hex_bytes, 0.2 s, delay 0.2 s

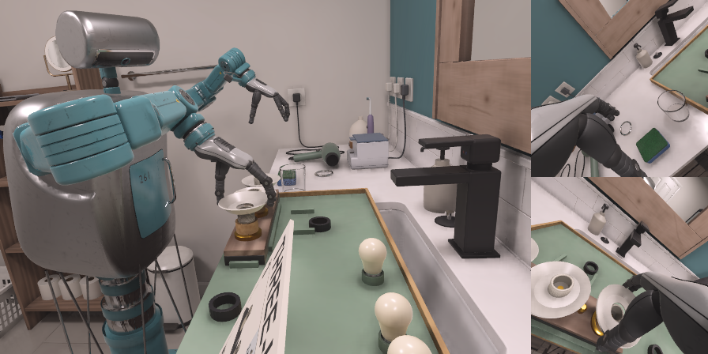R -76 241 683, 1 100 5, 95 1 -31, 96, tips 14 3 126, 21 117 118, 4 117 120. L -3 141 1177, 0 100 0, -99 0 11, 96, tips 15 12 123, 21 -106 124, 4 -106 125. Base. Camera 368, -3 28 96, 100 9 0

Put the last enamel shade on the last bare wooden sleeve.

7F6802890800800800209800800800800800800800800800800800800800800800000800800800800800800800800800800800800
